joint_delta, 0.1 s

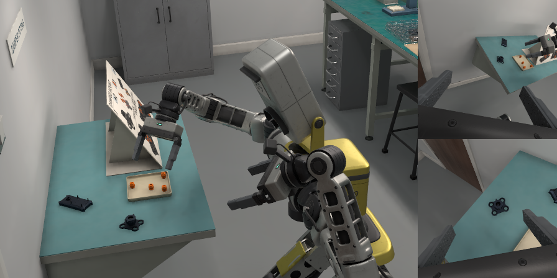R joints 85 54 -51 115 -86 82 11, 449 -144 177, 43 51 -75, 77 -64 0, 110. L joints 23 86 54 124 -53 92 26, 257 281 325, 69 -53 -50, -55 -83 13, 110. Torso joints 223. Base. Camera 448 1314 1011, -10 -88 -47, -99 15 -6

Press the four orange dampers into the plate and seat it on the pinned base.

R482442443470411490547500 B500500500
